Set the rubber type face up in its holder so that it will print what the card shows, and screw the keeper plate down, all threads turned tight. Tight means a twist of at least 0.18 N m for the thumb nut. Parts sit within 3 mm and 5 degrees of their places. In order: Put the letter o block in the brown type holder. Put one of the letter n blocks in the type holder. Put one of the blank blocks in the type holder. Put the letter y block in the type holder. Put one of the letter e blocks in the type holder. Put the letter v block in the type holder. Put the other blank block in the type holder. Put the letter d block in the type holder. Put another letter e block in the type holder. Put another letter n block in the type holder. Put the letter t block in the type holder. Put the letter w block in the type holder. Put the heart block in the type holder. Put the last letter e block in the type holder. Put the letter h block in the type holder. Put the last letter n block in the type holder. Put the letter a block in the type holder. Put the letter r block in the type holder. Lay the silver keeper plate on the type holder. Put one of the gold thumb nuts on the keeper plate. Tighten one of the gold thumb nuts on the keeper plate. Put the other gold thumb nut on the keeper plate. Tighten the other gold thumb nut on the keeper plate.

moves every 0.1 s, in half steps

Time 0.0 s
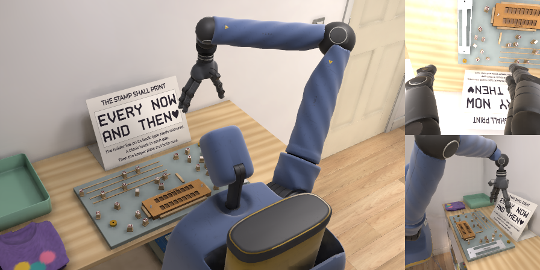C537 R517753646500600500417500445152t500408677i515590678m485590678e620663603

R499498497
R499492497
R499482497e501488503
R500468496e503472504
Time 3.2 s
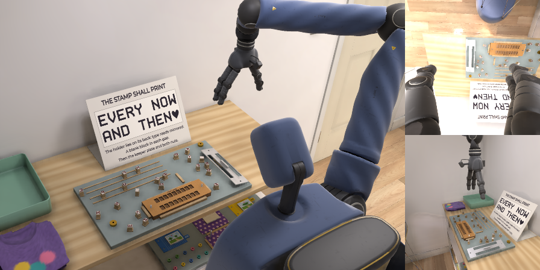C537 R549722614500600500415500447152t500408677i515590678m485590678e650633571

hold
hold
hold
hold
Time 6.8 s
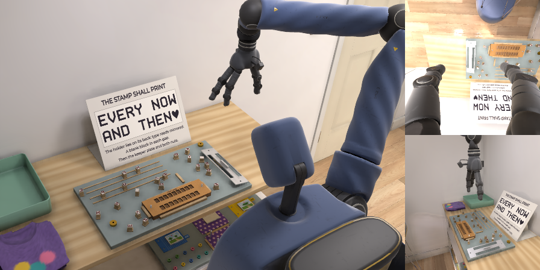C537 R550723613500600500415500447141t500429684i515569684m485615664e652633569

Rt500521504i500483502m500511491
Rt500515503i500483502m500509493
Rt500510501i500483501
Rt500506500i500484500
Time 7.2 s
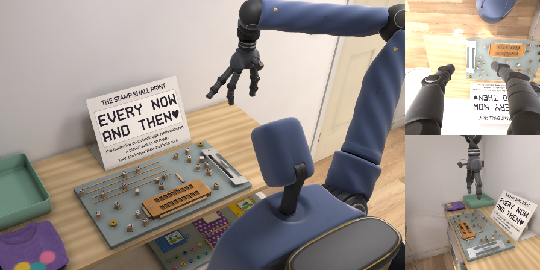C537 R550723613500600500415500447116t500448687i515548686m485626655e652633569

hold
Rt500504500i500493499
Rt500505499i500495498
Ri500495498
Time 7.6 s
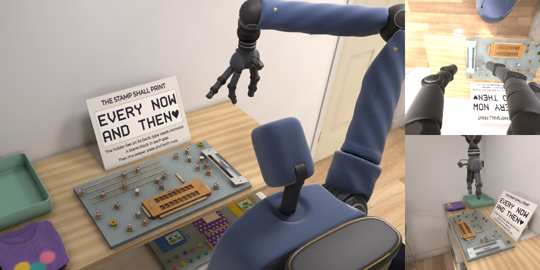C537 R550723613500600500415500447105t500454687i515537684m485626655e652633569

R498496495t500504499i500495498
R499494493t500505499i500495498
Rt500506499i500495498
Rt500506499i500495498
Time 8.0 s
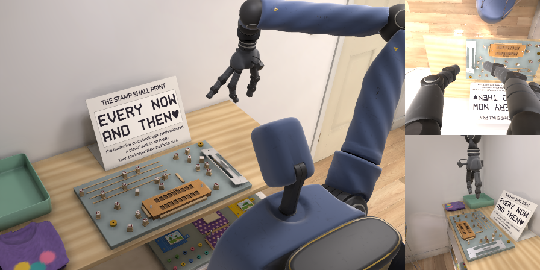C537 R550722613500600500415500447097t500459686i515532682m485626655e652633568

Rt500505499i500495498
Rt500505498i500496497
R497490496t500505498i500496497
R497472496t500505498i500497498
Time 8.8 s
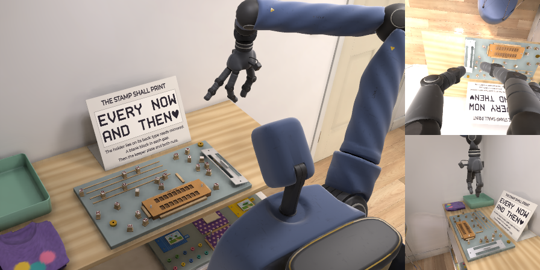C537 R546726614500600500420500441078t500475680i515525678m485626655e650633570

R461596508500476500500t500506496e474530547
R459600507502474501500e471534553
R459600507502472501500e470540554
R460600506501472503500e467540552
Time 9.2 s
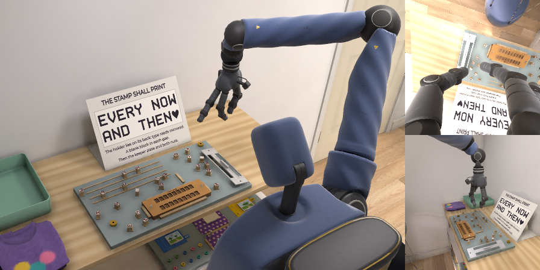C537 R538748616501600500433501426073t500480676i515525678m485626655e642639580

R459602507501474503500e462542552
R458600509501474503500e458542552
R458602506501474503500e454544550
R458600506501474503500e451544548
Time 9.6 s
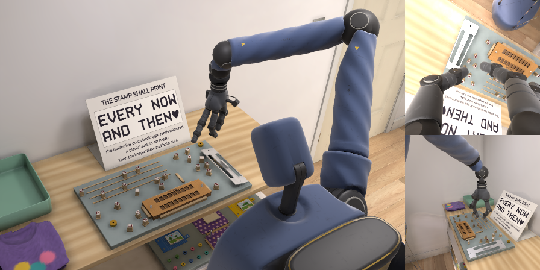C537 R529770619501600499448500415073t500480676i515525678m485626655e631647590

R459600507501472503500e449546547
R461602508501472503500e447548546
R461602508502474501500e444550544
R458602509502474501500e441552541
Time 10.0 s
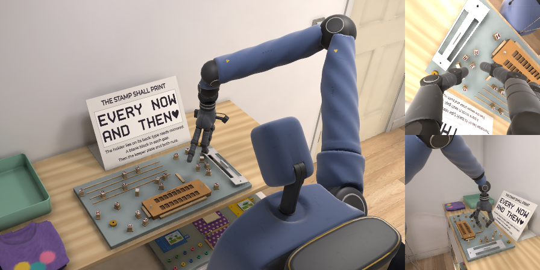C537 R521790621501600499464500407073t500480676i515525678m485626655e619655599

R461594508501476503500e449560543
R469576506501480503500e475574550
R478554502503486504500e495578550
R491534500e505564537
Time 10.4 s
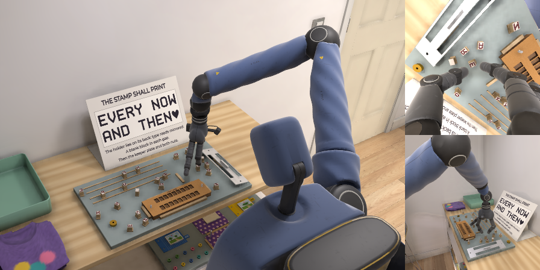C537 R514808623500600500478500402073t500480676i515525678m485626655e611669608

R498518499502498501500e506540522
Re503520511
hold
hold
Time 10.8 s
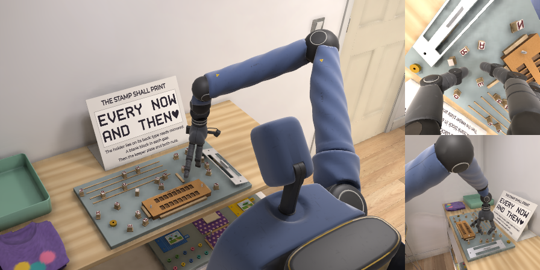C537 R514809623500600500479500402073t500480676i515525678m485626655e612673611

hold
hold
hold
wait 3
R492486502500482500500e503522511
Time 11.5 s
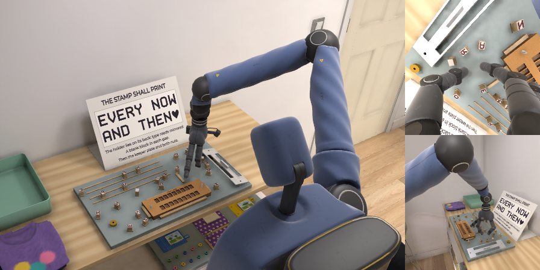C537 R514809623500600500479500402073t500480676i515525678m485626655e612673611

R483478506500462500500e505542521
R477484513500442500500e494538519
R470494518500430500500e476520510
R465496517500422500500e471524511
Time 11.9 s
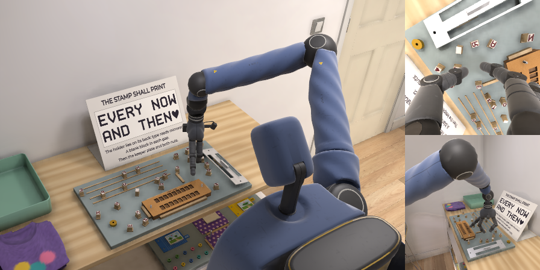C537 R510807626500600500518500402073t500480676i515525678m485626655e611679614

R465496517500422500500e468518508
R469498519500422500500
R468498517502422501500
R468498517502422501500e470516504
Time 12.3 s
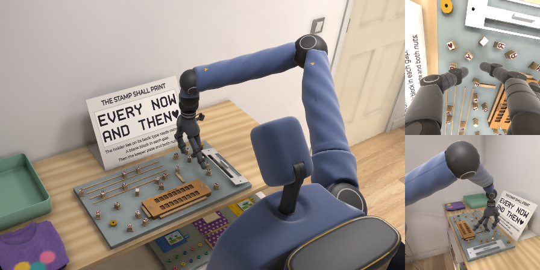C537 R503807630500600500569500428073t500480676i515525678m485626655e604679614

R467496518502422501500e470516504
R469498519500422500500
R469496519500424500500e464504499
R472498514502436501500e476522507
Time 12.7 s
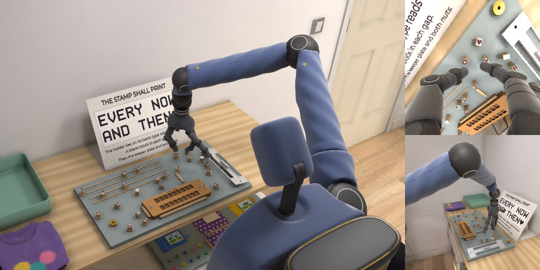C537 R496807635501600499597499477073t500480676i515525678m485626655e596681614

R481502510502452501500
R491510504500474500500
R496512500
R499508497
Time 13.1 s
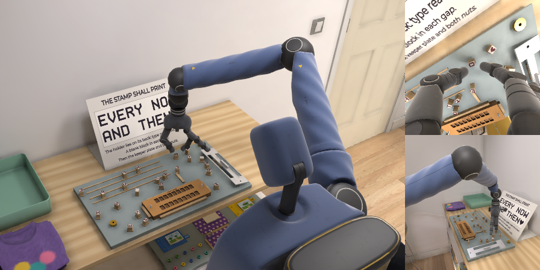C537 R493809637500600499600500500073t500480676i515525678m485626655e594683614

hold
R499496497502500501500
R499496497
hold
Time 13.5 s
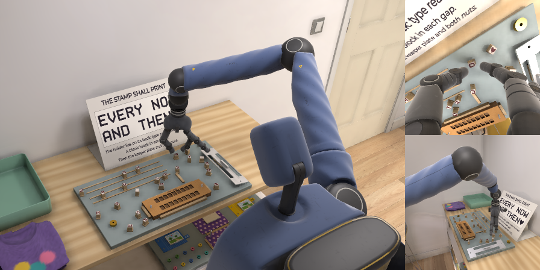C537 R493809637500600500600500500073t500480676i515525678m485626655e594683615

hold
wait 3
R496510498500498500500
R493522496
R495526497
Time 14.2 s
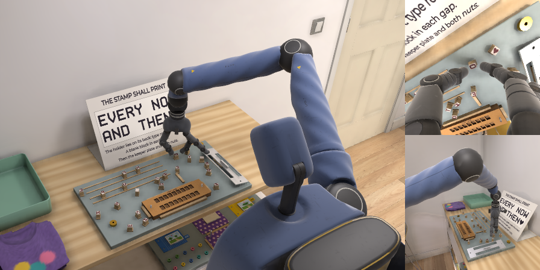C537 R492812637500600500600500501073t500480676i515525678m485626655e593685615

R496520498
R501514498
R504508497
R503502499
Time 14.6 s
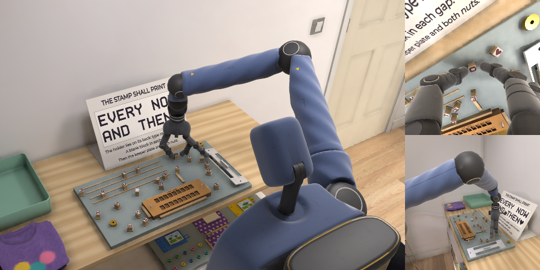C537 R493816637500600500600500501073t500480676i515525678m485626655e593687616

hold
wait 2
Rt500504500i500492500
hold
Ri500492500
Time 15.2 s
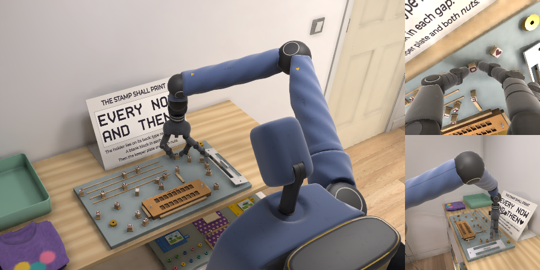C537 R493816637500600500600500501069t500482676i515521678m485626655e593687616

Ri500495500
Rt500501501i500495500
Rt500503501i500493499
Rt500504500i500491498
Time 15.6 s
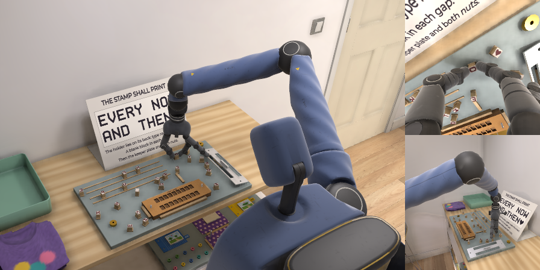C537 R493816637500600500600500501066t500483677i515516679m485626655e593687616

Rt500505499i500491497
Rt500505498i500491496
Rt500506497
hold
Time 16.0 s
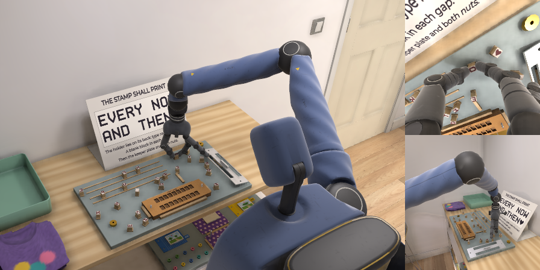C537 R493816637500600500600500501065t500483677i515515679m485626655e593687616

hold
R500462496
R498430495
R496430482500510500500
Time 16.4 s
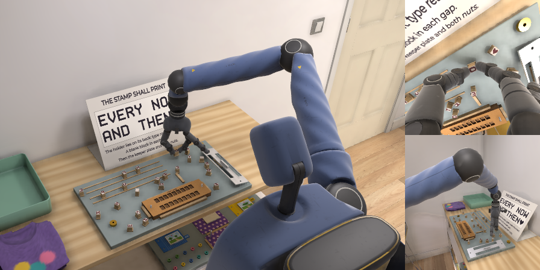C537 R493811637500600500600500500064t500484677i515515678m485626655e594684615

R492454464500522500500
R486478435500542500500e494498499
R479492411498560499500e487508502
R477498396498568499500e482516504
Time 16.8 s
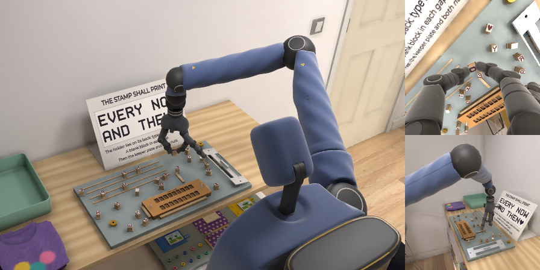C537 R490803625499600500596501471064t500484677i515515678m485626655e594682614

R477498396498568499500
R477496396498570499500
R479496397498570499500
R477498396498568499500
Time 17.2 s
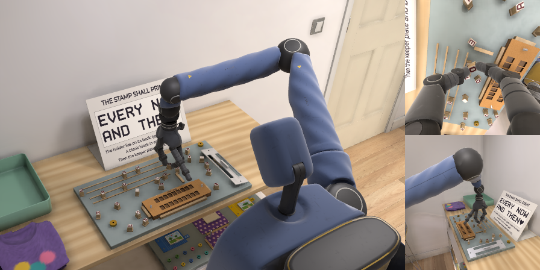C537 R485803603500600500569500428064t500484677i515515678m485626655e589685615

R477498396498568499500e460514498
R477498396498568499500e456514496
R478498399498568499500e455512494
R482500417498556499500e459496487
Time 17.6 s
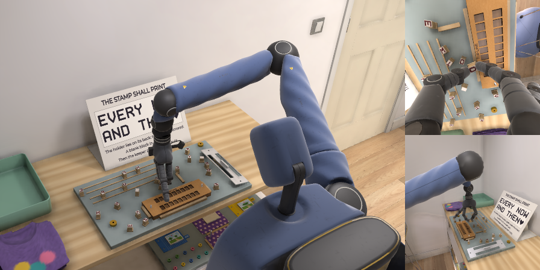C537 R481803584500600500532500405064t500484677i515515678m485626655e580687613

R485504439500540500500e468480483
R493518467500522500500e479496493
R501532487e490518506
R501524498e498520508
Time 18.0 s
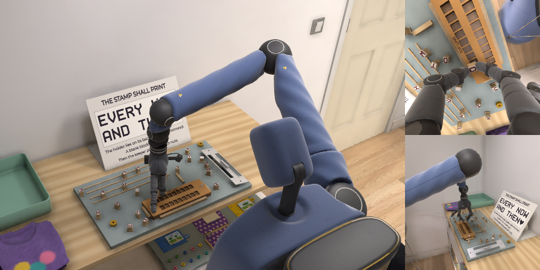C537 R479806573500600500506500400064t500484677i515515678m485626655e574686611

Re502510505
R499498497
hold
hold
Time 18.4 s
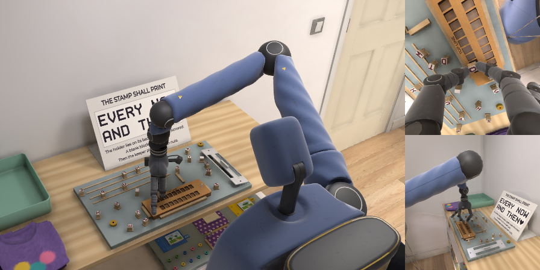C537 R479809573500600499507499400064t500484677i515515678m485626655e574686612

hold
hold
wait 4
R501502494498496499500
R505506491496494498500
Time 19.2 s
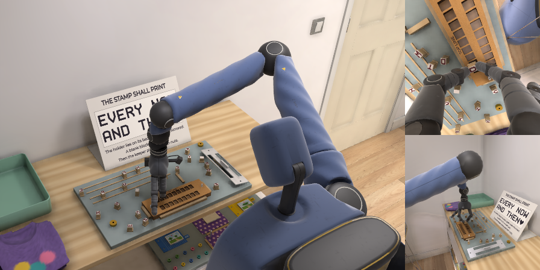C537 R479809573500600498509498400064t500484677i515515678m485626655e574687612

R504508493
R502506496
R500504496
R499502497
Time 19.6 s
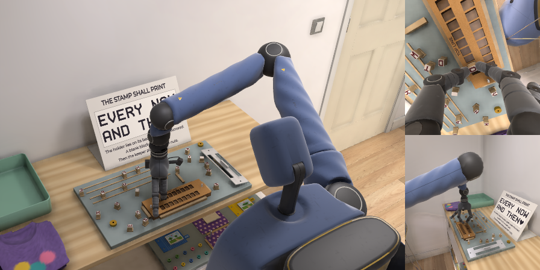C537 R480811572501600498510498400064t500484677i515515678m485626655e574688612

R499502497
R499504497
R499506497
R499506497
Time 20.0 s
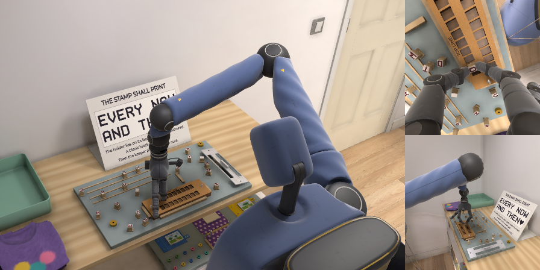C537 R479812572501600498509498400064t500484677i515515678m485626655e574689613

hold
hold
hold
hold
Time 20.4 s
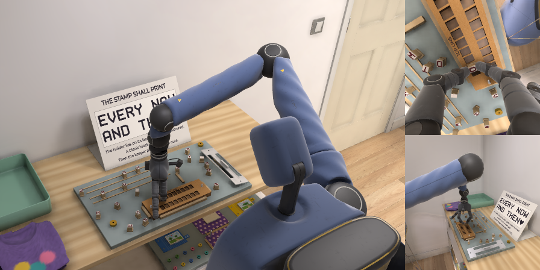C537 R479812572501600498509498400064t500484677i515515678m485626655e574689613

hold
hold
Rt500493500i500507499
Rt500489500
Rt500490499i500507499
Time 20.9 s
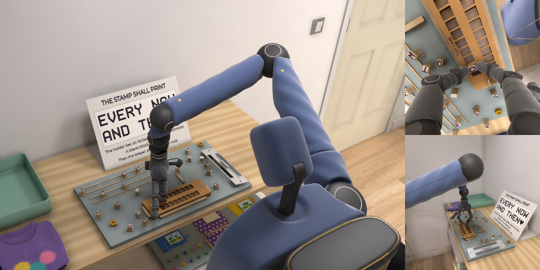C537 R479812572501600498509498400072t500478677i515519677m485626655e574689613

Rt500497500i500507500
Rt500504500i500504501
Rt500506500i500502501
hold
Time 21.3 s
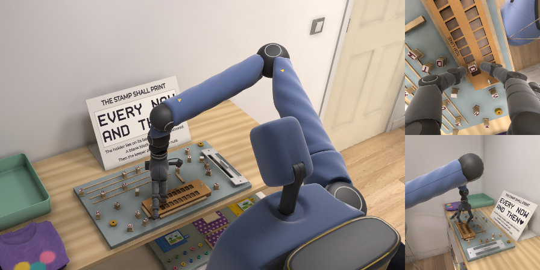C537 R479812572501600498509498400076t500476677i515525678m485626655e574689613

hold
Rt500501500
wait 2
R499480497
R497462496
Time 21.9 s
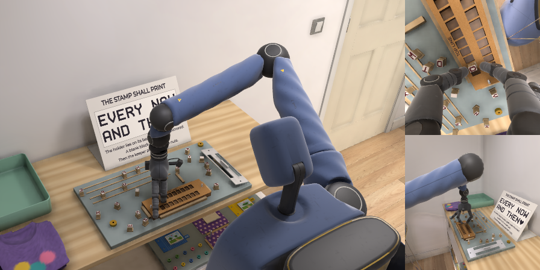C537 R479811572501600498509498400073t500480676i515525678m485626655e574689613

R484462491501504498500e489478487
R466476483501508498500e466490483
R437488474501514498500e441500479
R419496469502518501500e425508475
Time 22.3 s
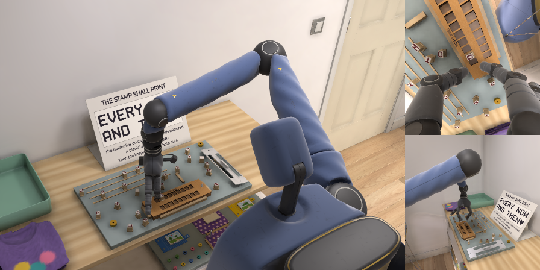C537 R472806570501600498504498400073t500480676i515525678m485626655e567685609

R411498462502520501500e418512471
R411498462502522501500e419514469
R413498463502522501500e419514465
R413498463502522501500e420496454
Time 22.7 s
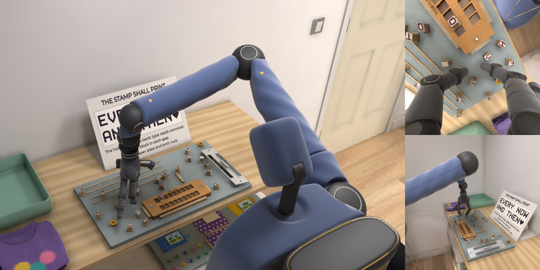C537 R453806563501600499488499401073t500480676i515525678m485626655e550687602

R411498462502522501500e422482443
R411496462504522502500e423492444
R413498463503520504500e427510451
R416500465501520503500
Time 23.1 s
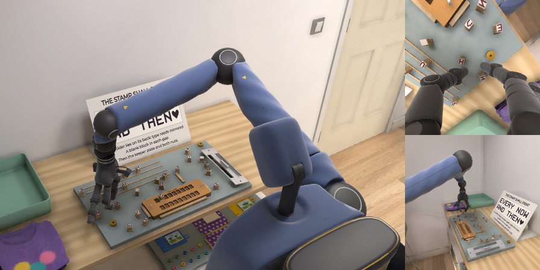C537 R435806555501600500472500404073t500480676i515525678m485626655e532685590

R435508473501516503500
R456516480502510501500
R479520488502506501500
R494516494
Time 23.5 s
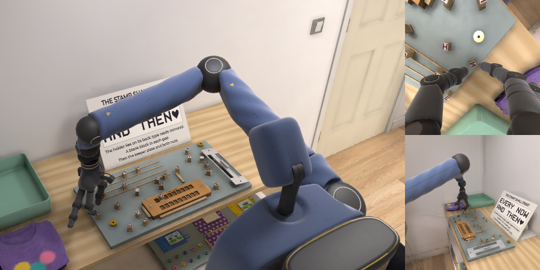C537 R424809551501600500464500407073t500480676i515525678m485626655e523690584

R501508498
hold
hold
R501498498
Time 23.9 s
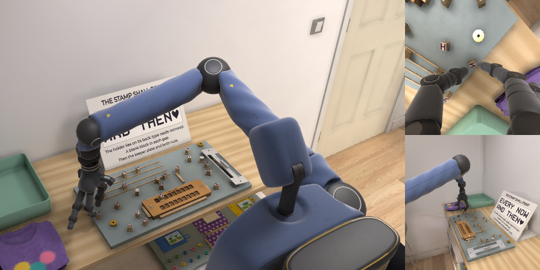C537 R424810551500600500463500407073t500480676i515525678m485626655e523691584

hold
hold
hold
hold
R501498498
hold
hold
R501498498
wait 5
R501506498500498500500
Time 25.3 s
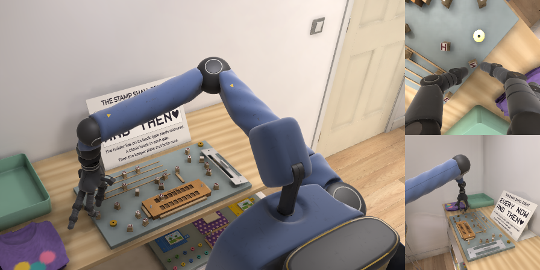C537 R424810551500600500464500407073t500480676i515525678m485626655e523691585

R501516498500496500500
R501522498500496500500
R501520498
R502514496
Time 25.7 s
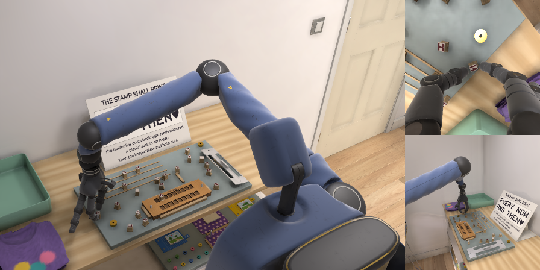C537 R424815551500600500466500406073t500480676i515525678m485626655e522693585

R501508494
R500504496
hold
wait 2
Rt500504500i500492500
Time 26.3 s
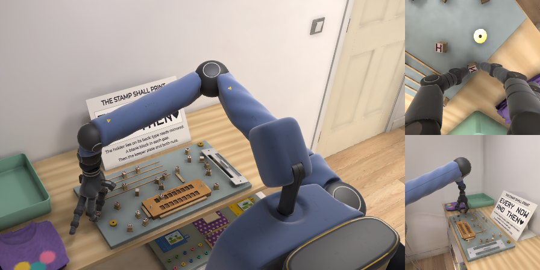C537 R424816551500600500466500406073t500480676i515525678m485626655e522694585

hold
Ri500491500
hold
Rt500501500i500494499
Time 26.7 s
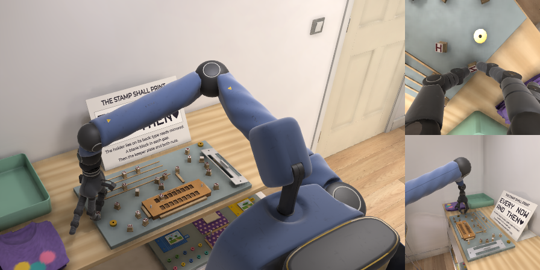C537 R424816551500600500466500406066t500483677i515517679m485626655e522694585

Rt500503500i500493498
Rt500504500i500492498
Rt500505499i500491497
Rt500506499
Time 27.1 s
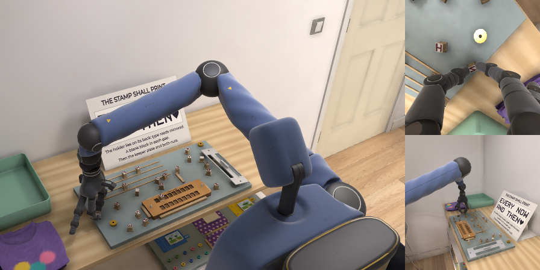C537 R424816551500600500466500406065t500483678i515515679m485626655e522694585

Rt500506497i500490496
hold
hold
R499462497
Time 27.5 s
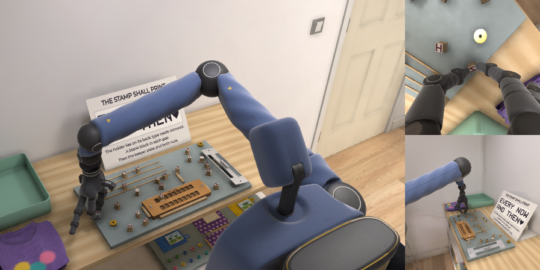C537 R424816551500600500466500406064t500483677i515515679m485626655e522694585

R503430499e516458493
R516430504500496500500e525456500
R532456508500494500500e532470513
R558480523500488500500e551482532
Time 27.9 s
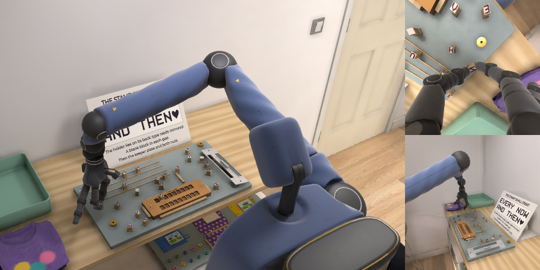C537 R428804552500600500468500405064t500484677i515515679m485626655e527686586

R581494535500482500500e570486548
R593498538498480499500e578488552
R594496536498482499500e580488549
R594498536498482499500e582490545
